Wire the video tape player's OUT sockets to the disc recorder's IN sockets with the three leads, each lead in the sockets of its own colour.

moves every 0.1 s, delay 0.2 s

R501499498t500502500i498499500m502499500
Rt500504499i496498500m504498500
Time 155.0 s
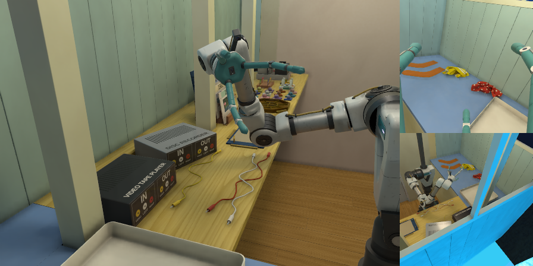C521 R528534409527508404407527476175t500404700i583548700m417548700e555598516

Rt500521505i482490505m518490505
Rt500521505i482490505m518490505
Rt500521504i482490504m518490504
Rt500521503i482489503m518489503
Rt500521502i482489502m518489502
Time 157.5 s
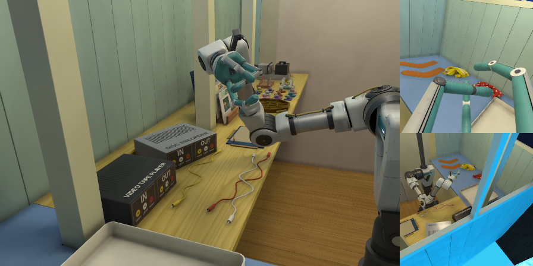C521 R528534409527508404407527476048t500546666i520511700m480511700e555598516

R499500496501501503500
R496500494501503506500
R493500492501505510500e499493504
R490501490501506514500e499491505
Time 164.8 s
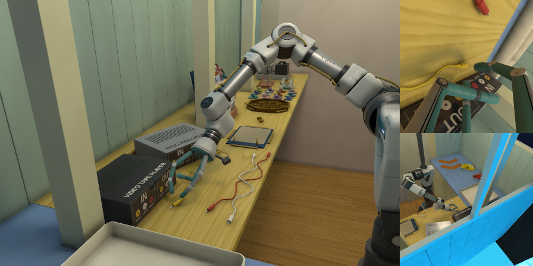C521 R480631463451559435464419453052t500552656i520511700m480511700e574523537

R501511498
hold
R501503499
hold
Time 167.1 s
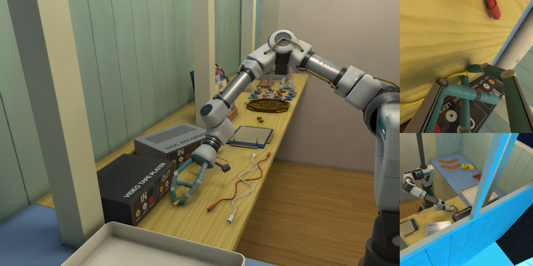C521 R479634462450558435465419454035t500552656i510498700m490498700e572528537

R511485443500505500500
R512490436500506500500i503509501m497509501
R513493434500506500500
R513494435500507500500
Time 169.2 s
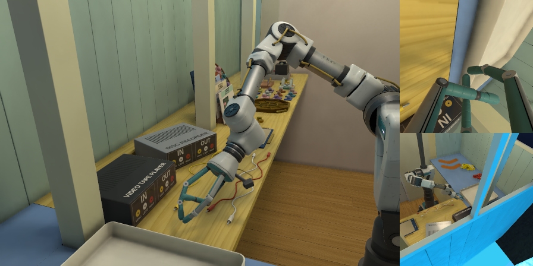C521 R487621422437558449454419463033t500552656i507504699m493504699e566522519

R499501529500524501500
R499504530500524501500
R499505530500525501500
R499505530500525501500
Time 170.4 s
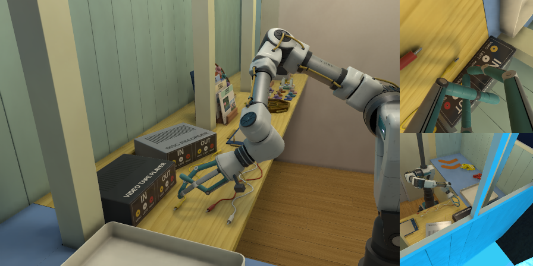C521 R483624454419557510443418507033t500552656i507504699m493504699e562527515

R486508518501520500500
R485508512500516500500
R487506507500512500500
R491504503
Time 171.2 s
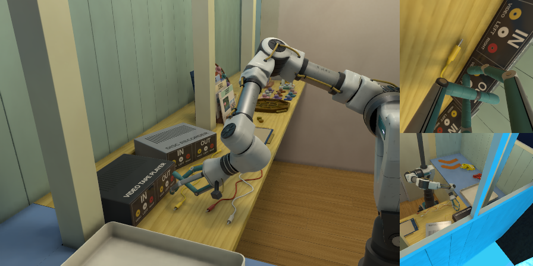C521 R477628464425557532447418523033t500552656i507504699m493504699e557533508

hold
hold
hold
hold
R500499499i510506500m490506500
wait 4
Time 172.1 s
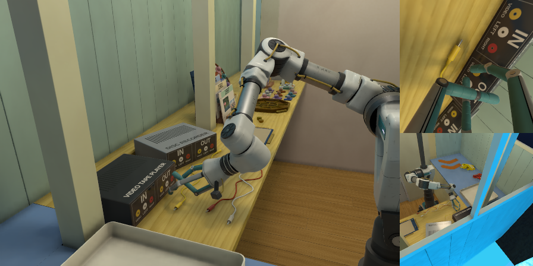C521 R477628464425557532447418522044t500552656i515508699m485508699e557533508

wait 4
R505489498500496501500
R508481498500492501500
R510477498500486500500
R510481499500482500500
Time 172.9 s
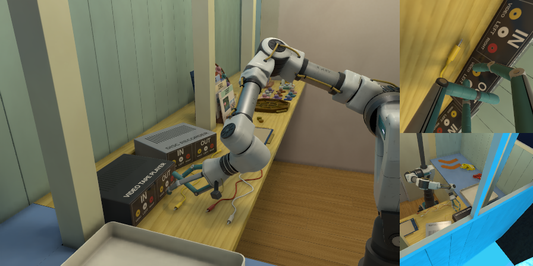C521 R477628464424557532447418522048t500552656i517510699m483510699e557533508

R508489500500478500500
R506497501500476500500
R505501502500475500500
R504504502500475499500
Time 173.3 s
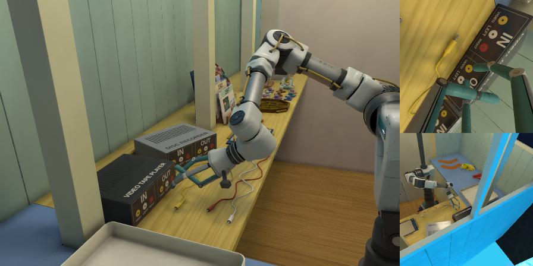C521 R479622463420557518444418513049t500552656i517510699m483510699e562527517

R503505501500474499500e521500539
R502505501500474500500e521501537
R501505501500474500500
R501506502500474500500
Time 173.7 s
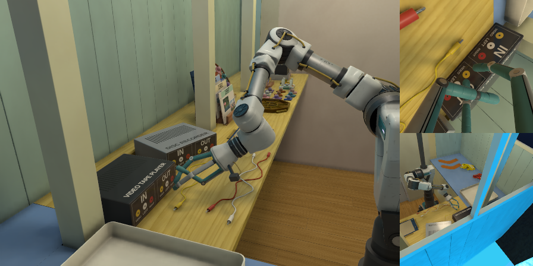C521 R480623462419558494443418496049t500552656i517510699m483510699e570526532

R501506502500474499500e518505529
R501506502500474500500e516506526
R500505501500474500500e513501517
R499505501500474500500e508494505
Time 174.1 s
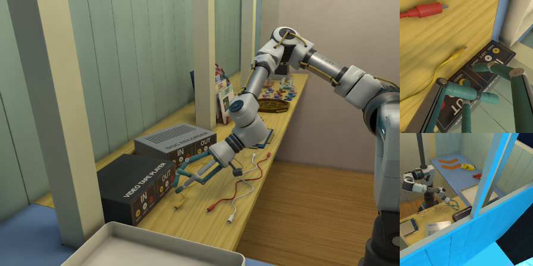C521 R481625461422558474445418482049t500552656i517510699m483510699e574527539

R499505500500474500500
R498504500500474500500
R498505500500474500500
R498505500500474500500
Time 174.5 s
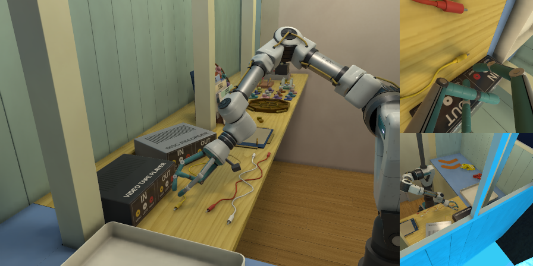C521 R481627461434558452453418466049t500552656i517510699m483510699e577525542

R498505500501475499500
R498505500501477499500
R499504500501480499500
R499504500500484500500
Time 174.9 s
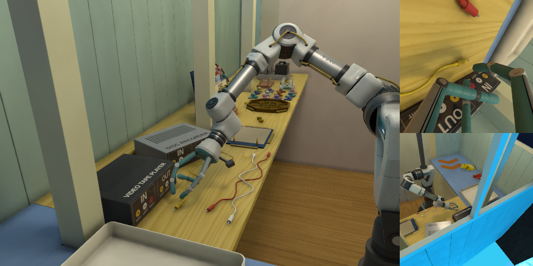C521 R481629460447558437463418456049t500552656i517510699m483510699e575523538

R500502500500489500500
R500500500
hold
hold
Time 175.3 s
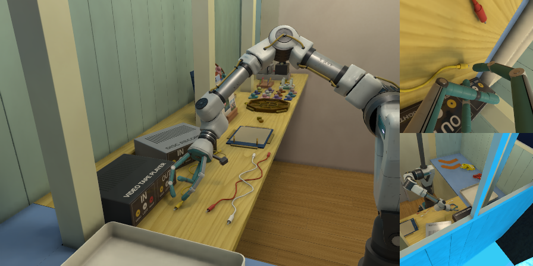C521 R481630460461558429472419449049t500552656i517510699m483510699e572526534

hold
hold
R501506498
R501511498501501500500
R500516498
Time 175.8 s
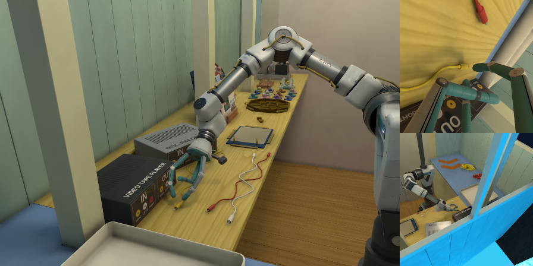C521 R481630460462558428473419449049t500552656i517510699m483510699e571526534

R500515499
R500512498
R501508499
R501504499
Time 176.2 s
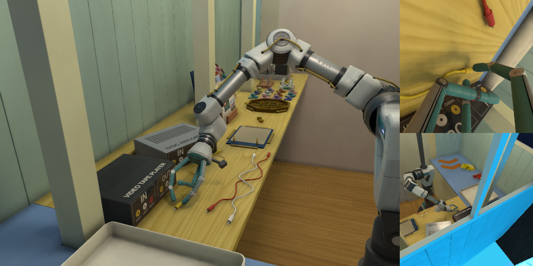C521 R481635460462559429472419448049t500552656i517510699m483510699e570529535

hold
hold
hold
Ri491495500m509495500
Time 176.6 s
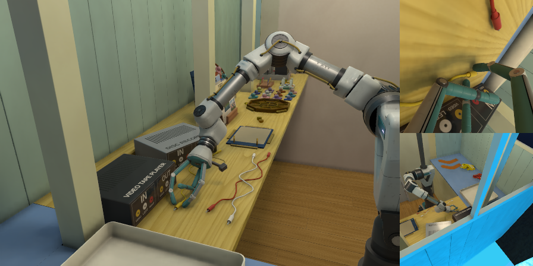C521 R481636460462559429472419448049t500552656i517510699m483510699e569530535

hold
Ri491495500m509495500
Ri491493499m509493499
R500501499i491492499m509492499
Ri491491498m510491498
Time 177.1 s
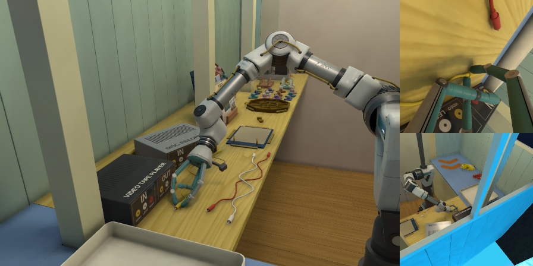C521 R481636460462559429472419448040t500552656i511508700m489508700e569530535

Ri488489496m512489496
Ri487489494m513489494
Ri487490494m512491494
hold
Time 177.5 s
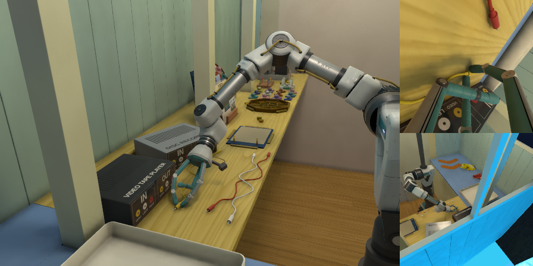C521 R481635460461558428473419449037t500552656i510505702m490505702e569530535

hold
Ri496500497m504500497
Ri495501496m505501496
Ri494500496m506500496
R501500499i491496496m509497496
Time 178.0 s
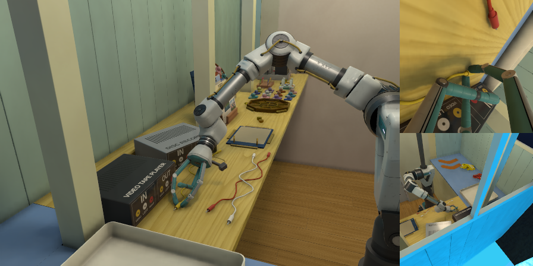C521 R481636460461558428473419449037t500552656i510505701m490505701e569530535

R501493497i488493496m511493497
R500487494i489492497m510492498
R501481484i491493499m508493500
R503478472500502500500i490496500m510496499
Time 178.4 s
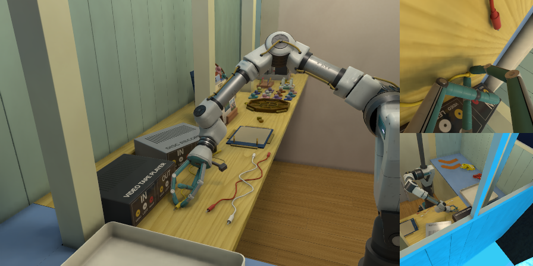C521 R481636460462559429472419448037t500552656i510506699m490506699e569530535

R506481456500504500500
R508485445500505500500
R509490437500506500500
R509492435500506500500
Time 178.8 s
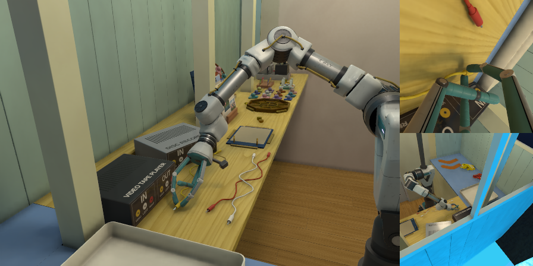C521 R482630451460559430471419449035t500552656i510501702m490501701e569524529

R510493436500506500500
R510494440500506500500
R509495448500505500500
R508496458500504500500
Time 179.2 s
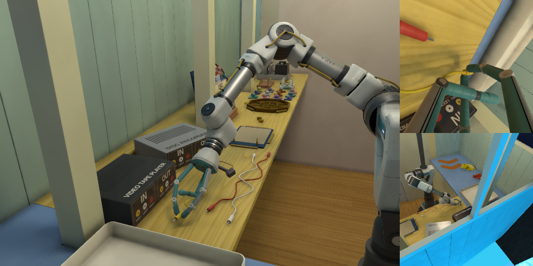C521 R484628434456559432468419451035t500552656i510501702m490501701e567522522

R505497472500503500500
hold
hold
hold
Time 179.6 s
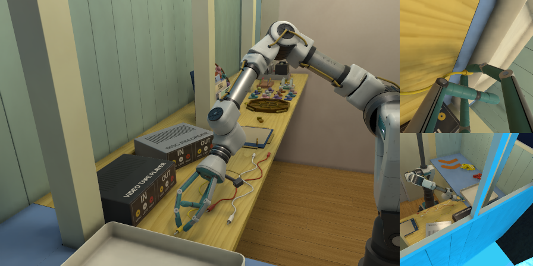C521 R486627420453559435465419452035t500552656i510501702m490501701e565521514

hold
hold
R501494498500502500500
R502487498500505500500
R502479500500509500500
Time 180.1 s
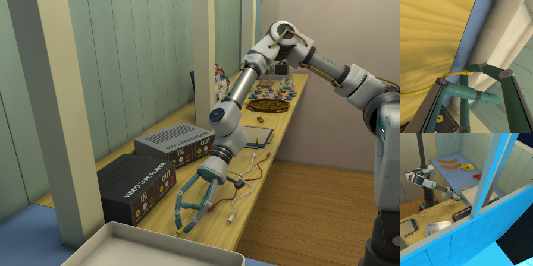C521 R486626419452559435465419453035t500552656i510501702m490501701e565521514

R503476503500513501500
R502480510500517501500
R502488516500521500500
R501496523500523500500
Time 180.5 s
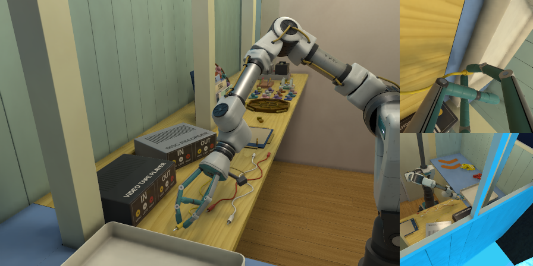C521 R486622420448559438462419455035t500552656i510501702m490501701e567518514

R502501526500525500500
R502504527500525500500
R501505528500525501500
R500505528500525501500e494513504
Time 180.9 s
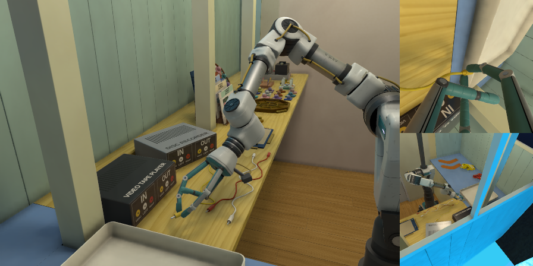C521 R486619428433559454452419467035t500552656i510501702m490501701e568521522

R500505527500525501500e493510497
R499505527500526501500
R500505526501526500500
R499505527501526500500
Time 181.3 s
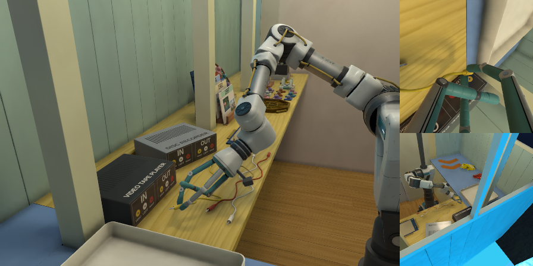C521 R485621437424558471446419480035t500552656i510501702m490501701e567524523

R498505527501525501500
R498506527500525501500
R497506527500525501500
R495506526500526500500
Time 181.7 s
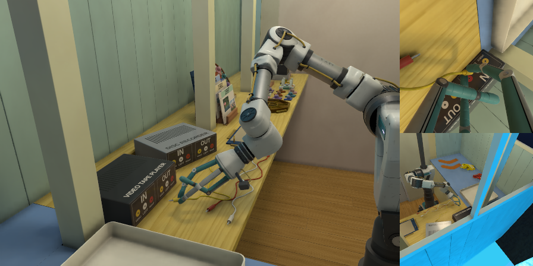C521 R484623447419558493442419495035t500552656i510501702m490501701e564525520

R494506525501525500500
R490507521501523500500
R488508517501520501500
R486507511500516501500
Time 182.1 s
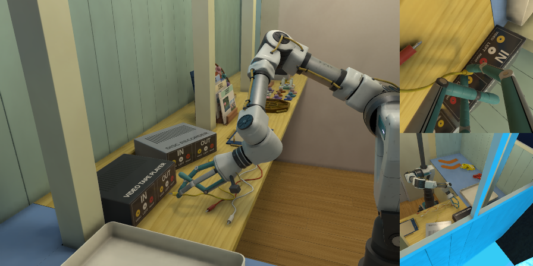C521 R482625457420558514443418510035t500552656i510501702m490501701e561528515

R487506506500512501500
R491504503
hold
hold
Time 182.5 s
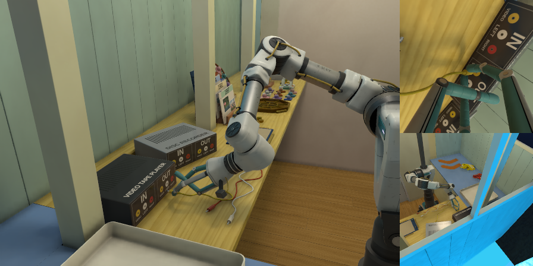C521 R478628463424557530447418521035t500552656i510501702m490501701e557532509

hold
hold
R500497499500498500500
R499495500501496500500
R497495501
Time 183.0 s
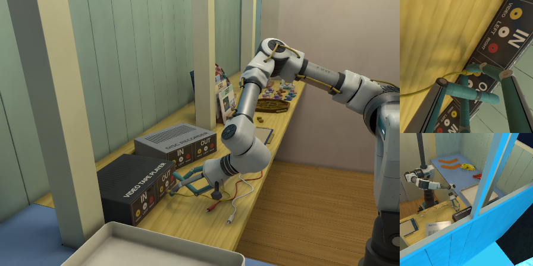C521 R477628464424557532448418522035t500552656i510501702m490501701e557533508

R495496502
R492498502
R491498503
R491498503
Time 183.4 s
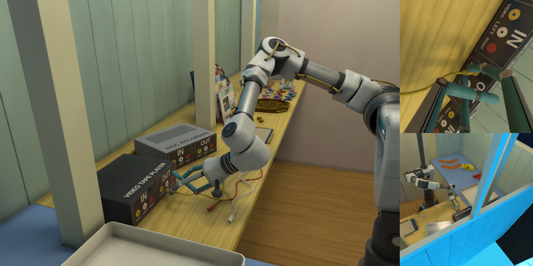C521 R476627464423557530447418520035t500552656i510501702m490501701e557533510

R492498503
R492498503
R493498502
hold
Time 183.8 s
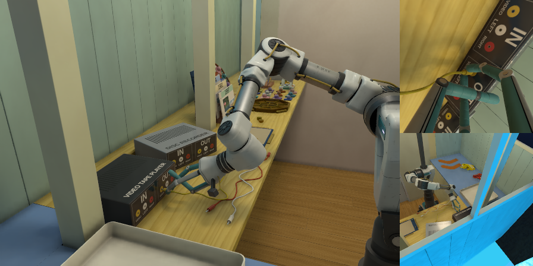C521 R474627465423557530447418520035t500552656i510500702m490500701e557533510

R497499501
hold
hold
hold
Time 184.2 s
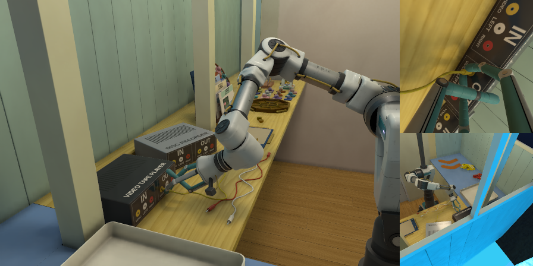C521 R472627466423557530447418520035t500552656i510498701m490498701e557533511

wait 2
R497499501
R495498502
R493498503
R493498503
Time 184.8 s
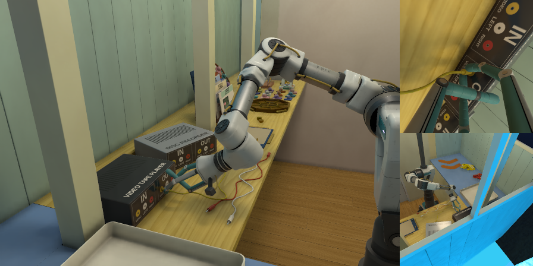C521 R472627466423557530447418520035t500552656i510498701m490498701e557533511

hold
R496499502
R500500500
R503501498
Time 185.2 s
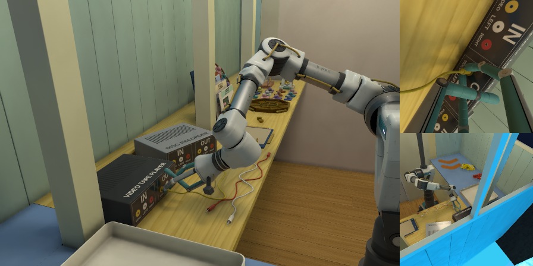C521 R471626467423557529447418520035t500552656i510497701m491496700e557533511

R505501497
R505501497
hold
hold
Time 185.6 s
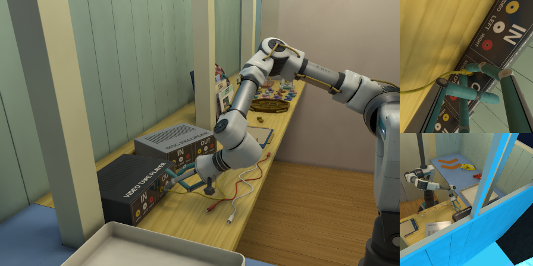C521 R471627466423557530447418520035t500552656i510499702m491499701e557533511

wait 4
R502499498
R503499498
hold
hold
hold
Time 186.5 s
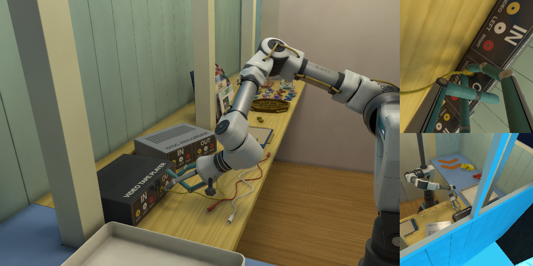C521 R472627466423557530447418520035t500552656i510501702m491501701e557533511

Ri510505500m491505500
Ri509505499m493504498
Ri509505499m493503498
Ri503504499m495504499
Ri499503499m498504500
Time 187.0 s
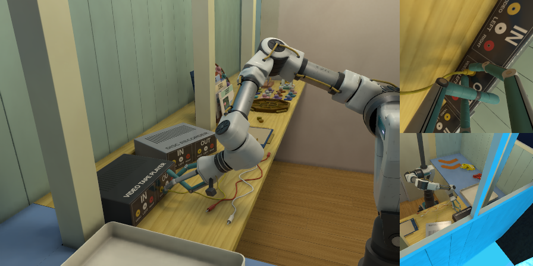C521 R473627466423557530447418520043t500552656i516505702m486504701e557533511

R500499499
Ri498501499m501502500
hold
hold
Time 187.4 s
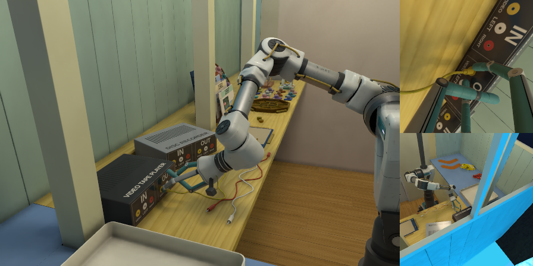C521 R472627466423557530447418520048t500552656i517510700m483510700e557533511

hold
hold
R500499499
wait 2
R503490497500504500500
R508481496500508500500
R515477502500514500500
R522480511500518500500
R528488524500522500500
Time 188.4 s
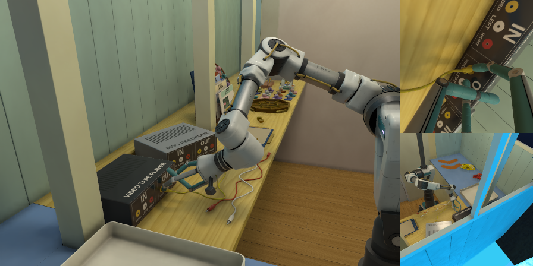C521 R473625466424557532447418521048t500552656i517510700m483510700e558532510

R531494533500524500500
R534498539500525500500
R535500543500526499500
R535502544500526499500
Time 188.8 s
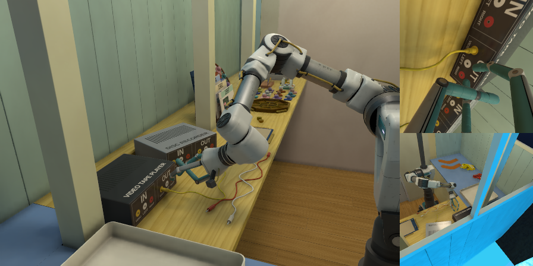C521 R481620473432557547453418532048t500552656i517510700m483510700e558530508

R535503545500526499500
R535503545500526500500
R535503545500526500500e503504516
R534502546500526500500e504504518
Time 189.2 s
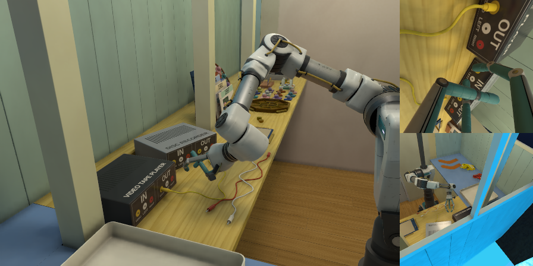C521 R492621488448558563463418544048t500552656i517510700m483510700e559530511

R534503546500526499500
R533502547500526499500
R534503547499526499500
R533503547500526500500
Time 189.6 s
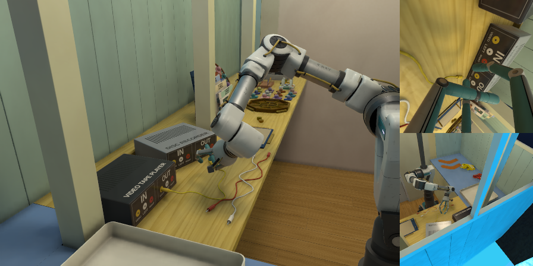C521 R504622503467558574476418553048t500552656i517510700m483510700e560531517

R533504546500526500500
R529506542500525500500
R524510536500524500500
R515515524500521500500
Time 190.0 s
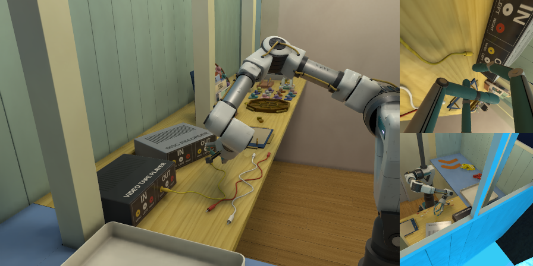C521 R515624519488559580492419558048t500552656i517510700m483510700e563533526

R507519512500517500500
R502515504500511500500
hold
hold
